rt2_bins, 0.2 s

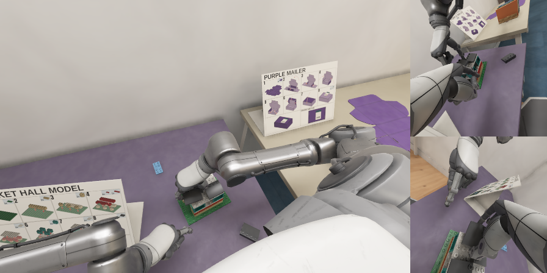R 389 -159 147, 3 -1 -100, 26 97 0, 40, tips 12 10 134, 17 84 135, 7 49 68, -12 47 60. L 272 -34 128, -8 -6 -99, -50 87 -2, 0, tips 27 -85 102, 31 -119 131, 5 -43 71, -11 -40 63. Base. Camera 120 -44 778, 55 -35 -75, -54 -84 0

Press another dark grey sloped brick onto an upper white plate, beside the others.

0 128 128 128 128 128 128 194 128 128 129 128 128 128 128 128 128 128 128 128 128 128 128 128 128 128 255 128 128 128 128 128 128 128 128 128 128 128 128 128 128 128
